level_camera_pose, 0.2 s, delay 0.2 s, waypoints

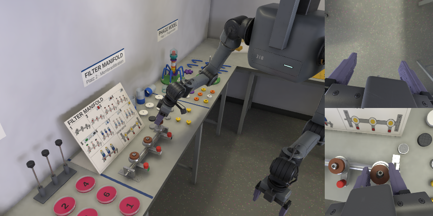R -24 769 1033, -43 90 8, 18 0 98, 42. L 411 842 564, 0 100 0, -65 0 76, 94. Base. Camera 904, 0 56 83, 100 0 0
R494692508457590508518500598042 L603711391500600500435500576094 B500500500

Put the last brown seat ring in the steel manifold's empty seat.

R494694508457590508518500598032
